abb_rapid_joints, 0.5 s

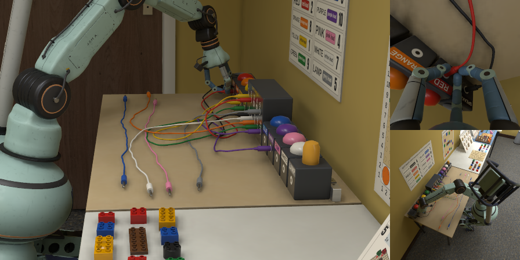R joints -21 27 74 -22 53 -55, 632 168 782, 30 -12 -95, 9 99 -9, 13, tips 0 -18 146, 11 11 144, -5 9 142. Torso joints 26. Base. Camera -371 -1710 1292, 41 86 -29, 90 -43 1
MoveAbsJ [-20.9,27.4,73.5,-21.7,53.2,-54.5], vmax, fine, tool0;
g_MoveTo 13.4;
Set_thumb [0.0,-18.1,146.0];
Set_index [10.6,10.8,143.7];
Set_middle [-5.3,9.4,142.1];
Set_torso [26.4];
Set_base [0.0,0.0,0.0];

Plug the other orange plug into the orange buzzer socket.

MoveAbsJ [-23.3,23.8,76.8,-23.6,53.9,-56.7], vmax, fine, tool0;
g_MoveTo 30.1;
Set_thumb [0.0,-23.3,146.9];
Set_index [19.1,11.8,145.9];
Set_middle [-19.0,12.1,145.8];
Set_base [-0.1,0.1,0.0];
